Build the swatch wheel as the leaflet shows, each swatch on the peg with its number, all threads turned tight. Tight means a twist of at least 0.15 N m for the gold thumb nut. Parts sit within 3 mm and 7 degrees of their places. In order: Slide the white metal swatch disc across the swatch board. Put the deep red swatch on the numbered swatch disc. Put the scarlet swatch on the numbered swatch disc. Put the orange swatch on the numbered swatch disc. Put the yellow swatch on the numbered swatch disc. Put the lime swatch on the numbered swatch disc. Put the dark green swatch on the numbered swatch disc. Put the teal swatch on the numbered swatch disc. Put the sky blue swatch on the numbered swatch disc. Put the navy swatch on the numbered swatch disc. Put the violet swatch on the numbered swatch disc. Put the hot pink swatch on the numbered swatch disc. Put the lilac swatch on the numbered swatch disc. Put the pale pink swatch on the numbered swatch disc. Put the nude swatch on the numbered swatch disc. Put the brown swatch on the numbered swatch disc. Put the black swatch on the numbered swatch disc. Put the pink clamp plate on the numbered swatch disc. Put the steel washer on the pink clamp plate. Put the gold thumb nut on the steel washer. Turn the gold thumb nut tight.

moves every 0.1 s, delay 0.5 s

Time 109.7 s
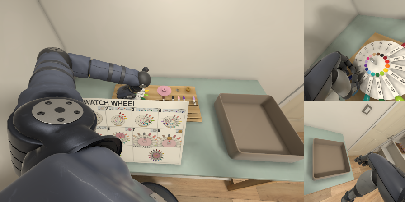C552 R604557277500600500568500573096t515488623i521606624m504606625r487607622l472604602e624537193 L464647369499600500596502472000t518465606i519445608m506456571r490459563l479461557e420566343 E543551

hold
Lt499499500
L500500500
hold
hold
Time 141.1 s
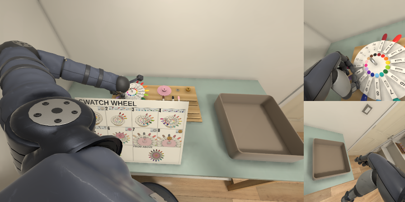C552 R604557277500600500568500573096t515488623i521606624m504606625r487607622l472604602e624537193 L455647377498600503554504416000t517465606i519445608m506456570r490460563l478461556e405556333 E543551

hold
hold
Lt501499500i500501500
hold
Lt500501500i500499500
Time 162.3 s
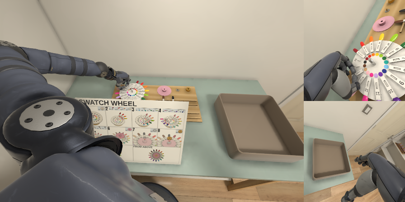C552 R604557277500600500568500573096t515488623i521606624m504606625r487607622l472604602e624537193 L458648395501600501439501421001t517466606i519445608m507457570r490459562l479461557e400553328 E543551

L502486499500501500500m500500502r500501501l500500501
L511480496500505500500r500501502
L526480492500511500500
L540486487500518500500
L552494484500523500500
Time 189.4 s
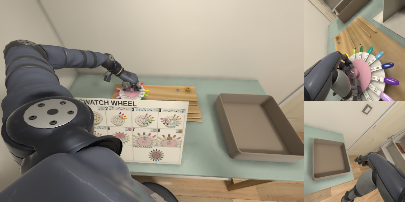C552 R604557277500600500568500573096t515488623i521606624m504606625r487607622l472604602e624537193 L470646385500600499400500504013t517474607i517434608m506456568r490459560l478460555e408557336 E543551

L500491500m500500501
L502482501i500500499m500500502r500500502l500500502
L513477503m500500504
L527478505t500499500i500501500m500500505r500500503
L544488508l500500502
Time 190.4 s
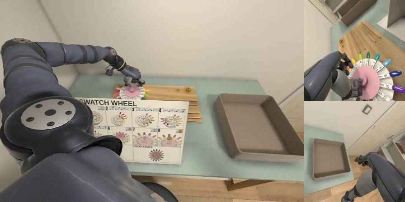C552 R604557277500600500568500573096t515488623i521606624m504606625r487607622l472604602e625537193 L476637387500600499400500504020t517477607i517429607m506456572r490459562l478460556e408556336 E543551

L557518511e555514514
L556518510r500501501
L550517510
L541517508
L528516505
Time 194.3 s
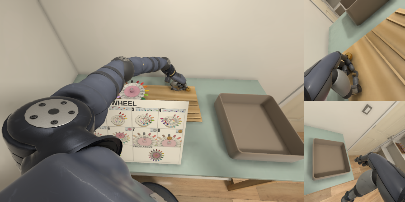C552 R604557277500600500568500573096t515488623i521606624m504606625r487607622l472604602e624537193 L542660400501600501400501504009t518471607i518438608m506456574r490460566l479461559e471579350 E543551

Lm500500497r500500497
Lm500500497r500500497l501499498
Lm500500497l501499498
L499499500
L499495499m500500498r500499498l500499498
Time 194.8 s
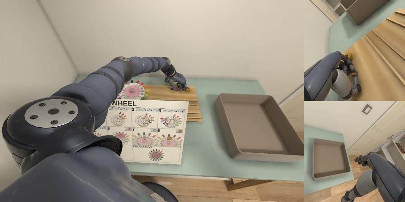C552 R604557277500600500568500573096t515488623i521606624m504606625r487607622l472604602e624537193 L542660399501600500400501504008t518471607i518438608m506456573r490460565l479461558e471579350 E543551

L500489500
L500485500t500499499
L497484499e490486505
L492483498m500500501r500499501l500500501e485485506
L482484497e474485505
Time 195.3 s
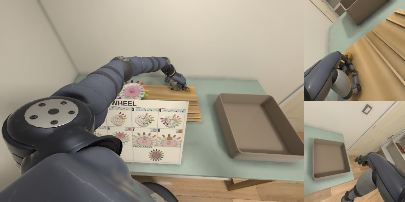C552 R604557277500600500568500573096t515488623i521606624m504606625r487607622l472604602e624537193 L541660399500600500400500504008t518470607i518438608m506456568r490460561l479460555e470579350 E543551

L470485494e461486503
L459485492e452484500
L450484490499501499500e448483496
L446484489e446484491
L444484489e449485488
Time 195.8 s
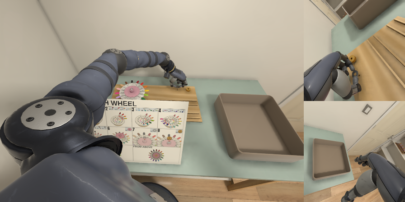C552 R604557277500600500568500573096t515488623i521606624m504606625r487607622l472604602e624537193 L539652399500600501400500504008t518470607i518438608m506456567r490459560l479459554e464573352 E543551

L443486489
L442486489t499499499i501505498
L443488488t499498499m500500499r499500499
L445490489l500500499
L451494490
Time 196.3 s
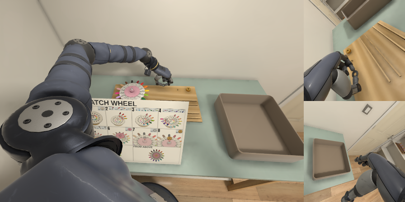C552 R604557277500600500568500573096t515488623i521606624m504606625r487607622l472604602e624537193 L514643394501600500400501504008t518470607i518438608m506456568r490458561l479459555e438563351 E543551

L459498492r500500499
L469502494t500498498i501504498
L480507497t500499498
L489508498m500500501r500500501l501501501
hold
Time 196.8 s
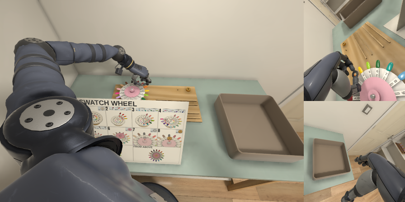C552 R604557277500600500568500573096t515488623i521606624m504606625r487607622l472604602e624537193 L482637388501600501400501504008t517470607i518438608m506456567r490458560l478459554e412557339 E543551

hold
L500500500500500501500
hold
hold
L501501500
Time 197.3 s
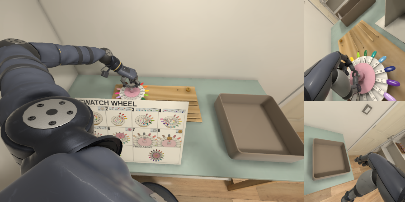C552 R604557277500600500568500573096t515488623i521606624m504606625r487607622l472604602e624537193 L470639385501600500400501504008t518470607i518438608m506456567r490459560l478460554e405554333 E543551

L501503499
L501503499
L500502499
L500502500
L500502500
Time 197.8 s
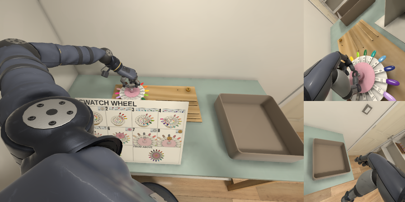C552 R604557277500600500568500573096t515488623i521606624m504606625r487607622l472604602e624537193 L470639385500600500400500504008t518470606i518438608m506456568r490459560l479460555e405554333 E543551

L500502500
L500502500
hold
hold
hold
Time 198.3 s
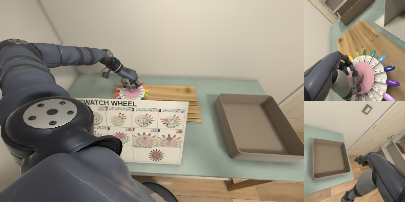C552 R604557277500600500568500573096t515488623i521606624m504606625r487607622l472604602e624537193 L470640385500600500400500504008t518470606i518438608m506456568r490459560l479460555e405555334 E543551

hold
L500500499
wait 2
L500502499
L500505499
L500506499
L500505500
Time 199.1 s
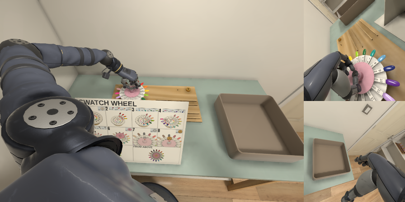C552 R604557277500600500568500573096t515488623i521606624m504606625r487607622l472604602e624537193 L470641385500600500400500504008t518470606i518438608m506456568r490459560l479460555e405555334 E543551

hold
hold
hold
L500500499t500499500i500502499
Lt501500500i500501500
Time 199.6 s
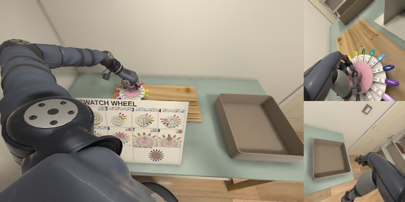C552 R604557277500600500568500573096t515488623i521606624m504606625r487607622l472604602e624537193 L470643385500600500400500504008t517470606i518438608m506456568r490459560l479460555e406555334 E543551

Lt500502500i500498500
Lt500504501i500497500
Lt499505500i500495500
Lt499509500i499489500m500500503r500500502l500500502
Lt499506499m500500505r500502503
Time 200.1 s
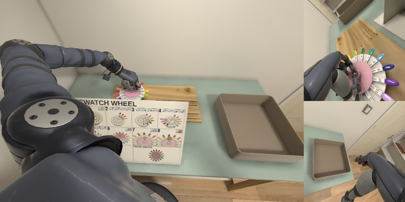C552 R604557277500600500568500573096t515488623i521606624m504606625r487607622l472604602e624537193 L470643385500600500400500504008t517470606i518438608m506456568r490459560l479460555e406556335 E543551

Lm500500505r500501504
Li499498500r500501503l500500502
Lm500500502
L501495500r500500502l500500502
L502487501
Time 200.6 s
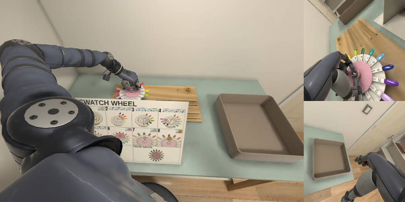C552 R604557277500600500568500573096t515488623i521606624m504606625r487607622l472604602e624537193 L470644385500600500400500504014t517475607i518435608m506456568r490459560l479460555e406556335 E543551

L512483502500499500500
L527484504500497500500
L543490507500495500500l501501501
L554498509500494500500
L559504510500493500500e534506524
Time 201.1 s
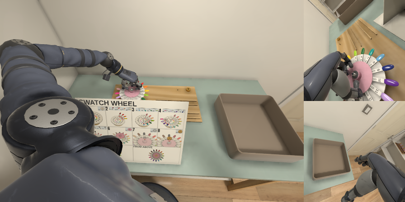C552 R604557277500600500568500573096t515488623i521606624m504606625r487607622l472604602e624537193 L470643385500600500400500504023t516480606i517426608m506456574r490460565l478460558e406555334 E543551

L559507510500493500500
L559508510501493500500
L559512508501493500500
L559513509501493499500
L558515509500493499500
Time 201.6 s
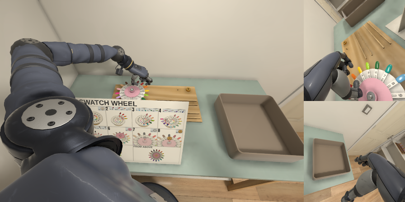C552 R604557277500600500568500573096t515488623i521606624m504606625r487607622l472604602e624537193 L488637388500600500400500498023t516480606i517426608m506456574r490460566l479461559e412557339 E543551

L558516509500493500500e556509510
L558516509501493500500e559510506
L554515509501494500500e556513500
L546516507501495500500e552516496
L535515506501496499500
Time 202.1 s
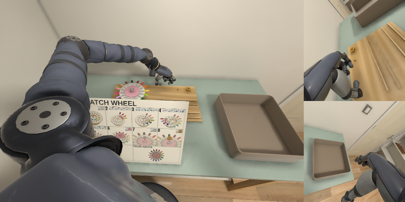C552 R604557277500600500568500573096t515488623i521606624m504606625r487607622l472604602e624537193 L521642393501600500401501484023t516480606i517426608m506456574r490460566l479461560e437562351 E543551

L522515504501497499500
L510511502501498500500
L503505501
hold
hold
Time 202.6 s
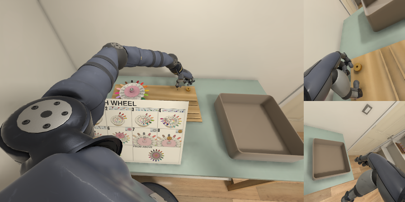C552 R604557277500600500568500573096t515488623i521606624m504606625r487607622l472604602e624537193 L551650397500600499404500473023t516480606i517426608m506456574r490460566l479461560e468569353 E543551

hold
hold
hold
L499500501
hold
hold
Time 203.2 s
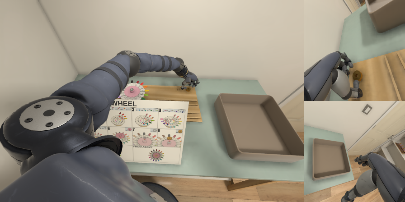C552 R604557277500600500568500573096t515488623i521606624m504606625r487607622l472604602e624537193 L558655399501600500405501470023t516480606i517426608m506456574r490460566l479461560e477573350 E543551

hold
L500506500
L500511500
L500511499
L500507500
L500505500
L500503500
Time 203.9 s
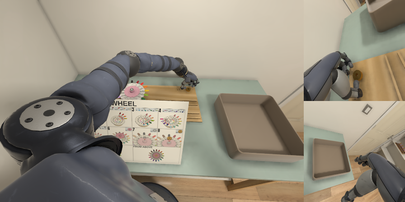C552 R604557277500600500568500573096t515488623i521606624m504606625r487607622l472604602e624537193 L558655399501600500405501470023t516480606i517426608m506456574r490460566l479461560e477573350 E543551

hold
hold
hold
Lt501495500i501505499
hold
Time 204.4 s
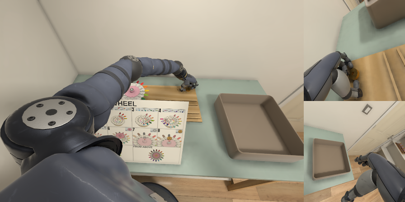C552 R604557277500600500568500573096t515488623i521606624m504606625r487607622l472604602e624537193 L558660399501600500405501470023t516480606i517426608m506456574r490460566l479461560e478577349 E543551

Li500505500
Lt500498500i500505500
Lt500498500i500505500
Li501505500
Lt500502500i500501500
Lt500499499i501502499m500500499r500500499l500500499
Lt500496499i501504498m500500497r500500497l500500497
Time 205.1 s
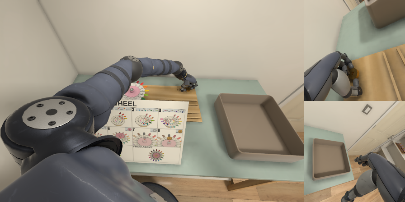C552 R604557277500600500568500573096t515488623i521606624m504606625r487607622l472604602e624537193 L558660399501600500405501470017t517476606i517431607m506456574r490460566l479461560e479578348 E543551

Ll501500497
Lt500495499i500505499m500500497r500500497
Li500505498m500500497r500500497l501499497
Lm500500497
L500499500m500500497r500500497
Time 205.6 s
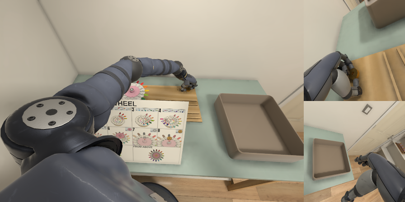C552 R604557277500600500568500573096t515488623i521606624m504606625r487607622l472604602e624537193 L558660399501600500405501470015t517476606i518435608m506456574r490460566l479461560e479577348 E543551

L500497500m500500497r500500497l500500498
L500493500
L500488500i501506498m500500497r500499497l500500498
L500485500
L497484499500499500500
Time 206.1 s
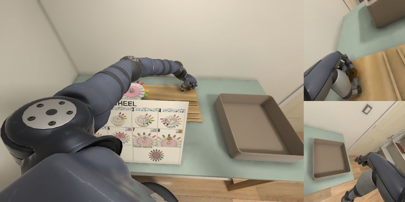C552 R604557277500600500568500573096t515488623i521606624m504606625r487607622l472604602e624537193 L558660399501600500405501470012t517473606i517435608m506456569r490460562l479460555e479578348 E543551

L491484499500498500500m500499498r499499499l500499499
L480485498500496500500e476477509
L468486495500494500500
L457487493499492500500r500498499l500499499
L448487491499490500500
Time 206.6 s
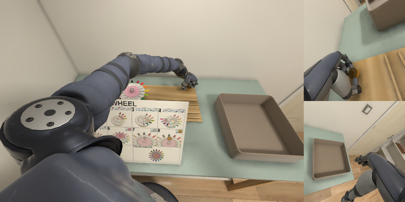C552 R604557277500600500568500573096t515488623i521606624m504606625r487607622l472604602e624537193 L558655399501600500405501470012t517473607i517435608m506456565r490460558l479460552e476574350 E543551

L443487490499489500500e445474497
L441487490499488500500e441484491
L441487490500488501500e442491486
L440488490500488501500e442493481
L440489491499488500500
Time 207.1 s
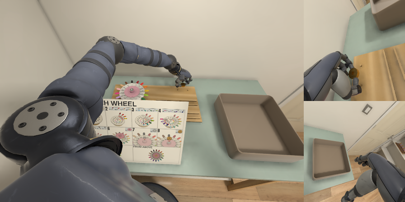C552 R604557277500600500568500573096t515488623i521606624m504606625r487607622l472604602e624537193 L544647397501600501408501461013t517473607i517435608m506455563r490459557l478459551e460561354 E543551

L440490491499488500500
L441491491500489501500
L443493491500489501500
L449496492499490500500
L456499494499491500500
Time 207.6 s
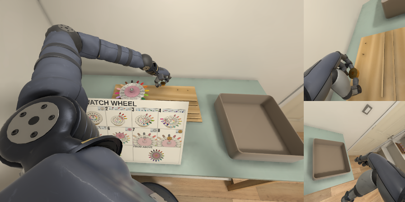C552 R604557277500600500568500573096t515488623i521606624m504606625r487607622l472604602e624537193 L511640392501600501419501441013t517473607i517435608m506455563r490457556l478458551e428552348 E543551

L467503495500493501500
L479507497500496501500
L489508499
hold
L499501500
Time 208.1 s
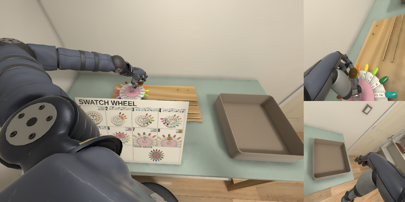C552 R604557277500600500568500573096t515488623i521606624m504606625r487607622l472604602e624537193 L480636387501600501433502426013t517473607i517435608m506455563r490457556l478458551e401554330 E543551

L500500500500499500500
hold
hold
hold
hold
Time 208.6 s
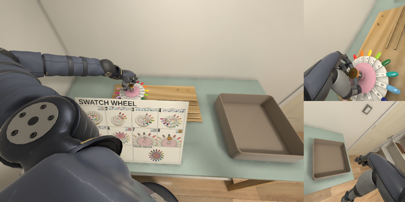C552 R604557277500600500568500573096t515488623i521606624m504606625r487607622l472604602e624537193 L469638385501600501439501421013t517473607i517435608m506455563r490457556l478458551e396554324 E543551

L501501499
L501502499499500500500
L501502499
L500502500
L500502500
L500502500
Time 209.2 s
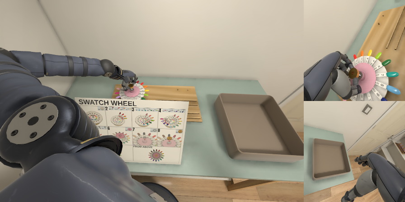C552 R604557277500600500568500573096t515488623i521606624m504606625r487607622l472604602e624537193 L469638385501600501439501420013t517473607i517435608m506455563r490457556l478458551e396554324 E543551

L500502500
L500502500
hold
hold
hold
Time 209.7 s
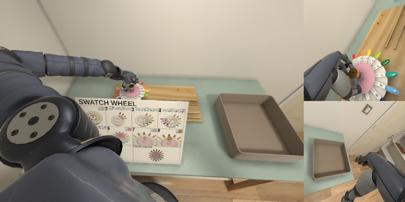C552 R604557277500600500568500573096t515488623i521606624m504606625r487607622l472604602e624537193 L469640385501600500439500420013t517473607i517435608m506455563r490457556l478458551e396554325 E543551

hold
L500500499
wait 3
L500501499
L500502499501502500500
L500502499501510500500
L500501500500518500500
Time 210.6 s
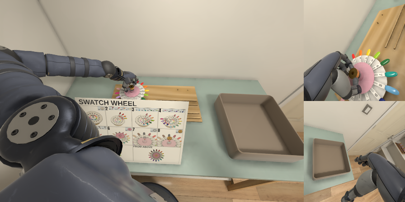C552 R604557277500600500568500573096t515488623i521606624m504606625r487607622l472604602e624537193 L469640385501600500439500420013t517473607i517435608m506455563r490457556l478458551e397554325 E543551

L500500500500521500500
L501500500500521500500
L501500500500522500500
L501500499500524500500
L501500500500526500500
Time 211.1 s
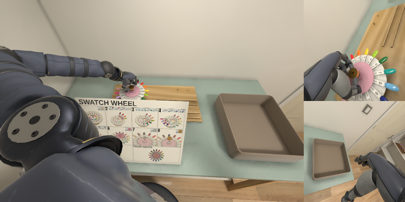C552 R604557277500600500568500573096t515488623i521606624m504606625r487607622l472604602e624537193 L469641385501600500431501427012t517472607i517434608m506455563r490457556l478458551e397554325 E543551

L501500500500526500500
L501500499500530500500
L501500499500540500500
L502500499500548500500
L502500499500551500500
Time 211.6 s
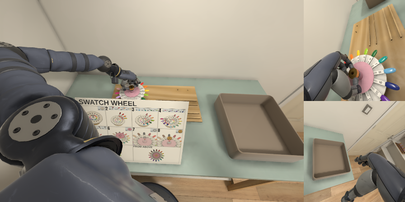C552 R604557277500600500568500573096t515488623i521606624m504606625r487607622l472604602e624537193 L470641385500600500407500462012t517473607i517435608m506455563r490457556l478458551e399554328 E543551

L502500499500543500500
L501500499500523500500
hold
hold
hold
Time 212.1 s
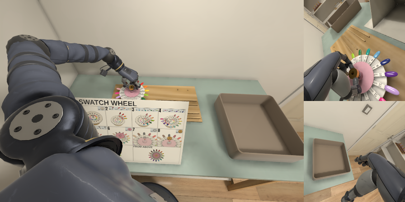C552 R604557277500600500568500573096t515488623i521606624m504606625r487607622l472604602e624537193 L470641385500600500406501534012t517473607i517435608m506455563r490457556l478458551e410554338 E543551

Lt500498499i500503499
Lt500499500i500501500
Lt500501500i500499500
Lt500503500i500498500
Lt500504500i500496500
